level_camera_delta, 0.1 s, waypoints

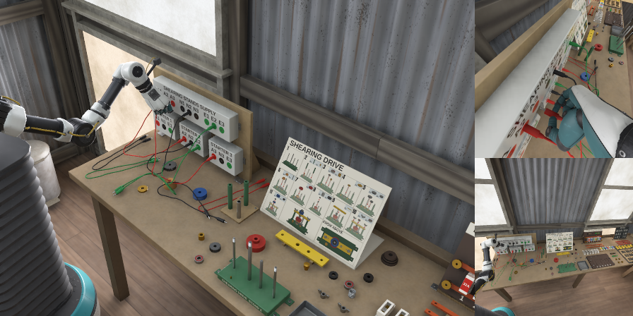R -299 1047 1767, 7 86 51, 72 31 -62, 2, tips 18 34 106, 19 57 107, 7 45 62, -10 43 56, -22 42 51. Base. Camera 1271, 0 59 81, 100 0 0

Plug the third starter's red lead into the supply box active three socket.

R504500503500500498498t501503499i501494497m500499501r500500500l501499500 B500500501
